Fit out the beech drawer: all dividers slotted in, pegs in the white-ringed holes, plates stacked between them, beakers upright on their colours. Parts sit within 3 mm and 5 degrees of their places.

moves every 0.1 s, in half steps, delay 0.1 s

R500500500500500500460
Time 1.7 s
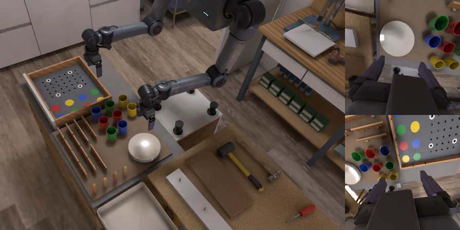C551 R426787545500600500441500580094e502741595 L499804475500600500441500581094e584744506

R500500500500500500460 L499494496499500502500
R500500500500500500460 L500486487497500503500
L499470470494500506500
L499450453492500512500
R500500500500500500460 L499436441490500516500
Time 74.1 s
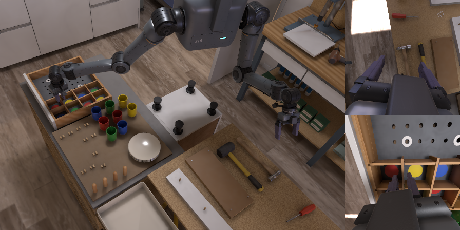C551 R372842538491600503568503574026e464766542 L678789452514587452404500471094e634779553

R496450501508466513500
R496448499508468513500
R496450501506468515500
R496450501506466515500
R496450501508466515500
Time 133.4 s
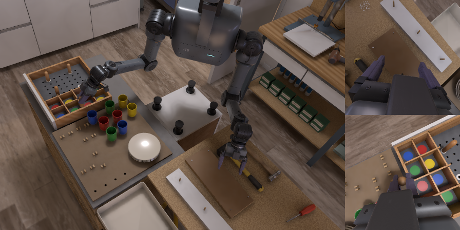C551 R406821521446582480465501594021e498802589 L604811413488587452403500524094e618802522

R469500604500520500500
R469500604500520500500
R470500602500522500500
R469498604502522501500
R469500606502522501500
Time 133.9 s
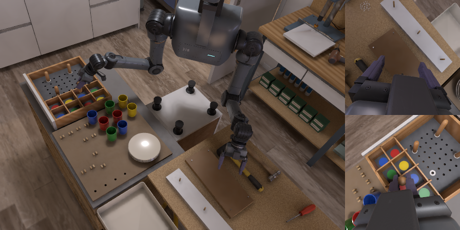C551 R398821549444582491485501599021e509804584 L604811413488587452403500524094e618802522

R469500604500522500500e491504484
R470502602500522500500e485502489
R473522592502518501500e490500509
R479546575500516500500e497496535
R489564547500510500500e507494555
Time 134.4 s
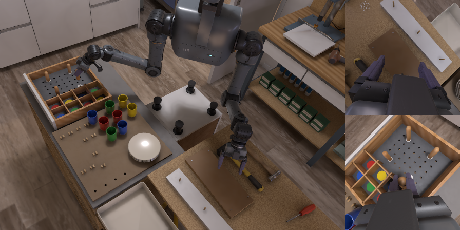C551 R390825576443582502503500600021e507804580 L604811413488587452403500524094e618802522

R496570518e513492551
R500560500e511494535
R501540498e508496520
R501522498e505498510
R500514500e503498505
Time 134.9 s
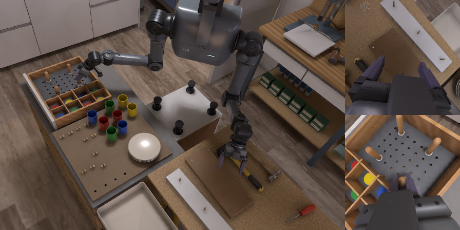C551 R389840580443582504506500600021e509803590 L604811413488587452403500524094e618802522

Re502500501
hold
hold
hold
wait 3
R500508500502502501500
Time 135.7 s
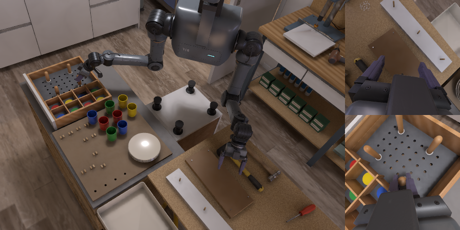C551 R389841580443582503506500600021e509803591 L604811413488587452403500524094e618802522

R502514501
R501514503
R499512502
R498506499
hold
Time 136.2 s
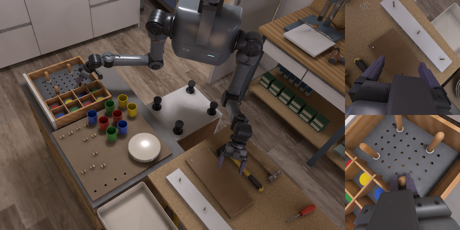C551 R389844580443582505507499600021e510802593 L604811413488587452403500524094e618802522

hold
R499500502
R501500503
R504500501
R503500497
R501502496
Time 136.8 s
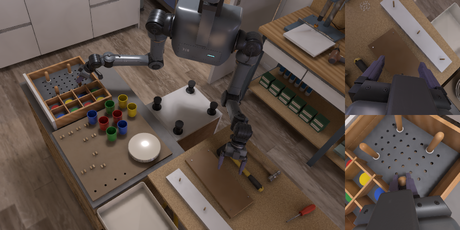C551 R389844580442582505507500600021e510802593 L604811413488587452403500524094e618802522

R501504498
R500508500
R500514500
R500516500
R500510500
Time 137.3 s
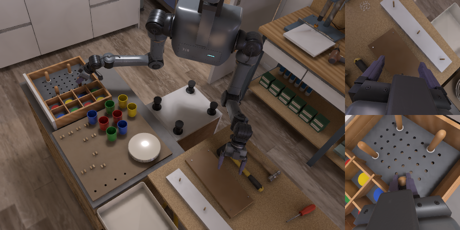C551 R389846580442582505507499600021e510802594 L604811413488587452403500524094e618802522

hold
hold
R502502501500500500519
hold
hold
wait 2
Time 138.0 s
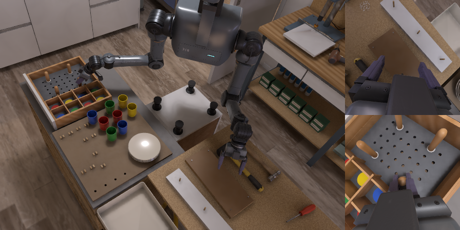C551 R389847580442582505507499600024e510802594 L604811413488587452403500524094e618802522

hold
hold
hold
R500496500 L500496500
R500486500e498488499 L500488500e500488500
R498474499e500472500 L500474500e500472500
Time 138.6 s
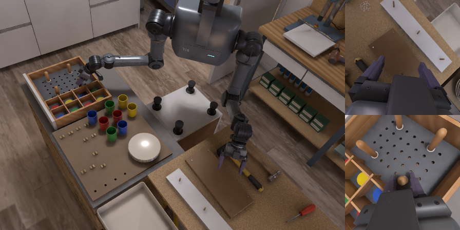C551 R389846580443582505507499600040e510802594 L604811413488587452403500524094e618802522

R498462499e500460500 L500462500e500460500
R501454498e501458498 L500454500e499458497
R500450500e501460498 L500450500e499458496
R500456500e500460500 L500454500e501460498
R500460500e500460500 L500460500e500460500
